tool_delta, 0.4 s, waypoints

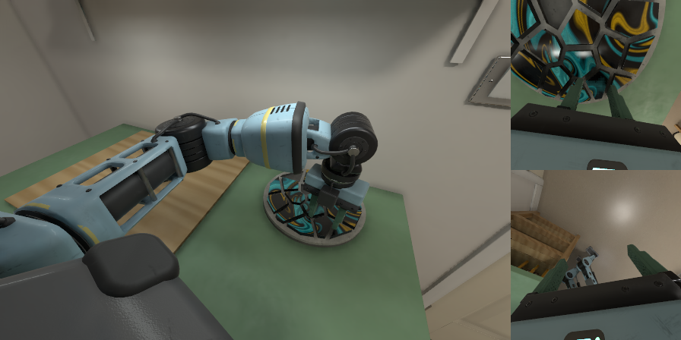R 459 280 -254, -1 100 0, 34 0 -94, 110. L 161 369 294, 0 100 0, 80 0 -60, 46. Base. Head 40 38. Camera 422, 0 61 79, 100 0 0

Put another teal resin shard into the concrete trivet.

R500500500 L472504454500500500500 B500500500
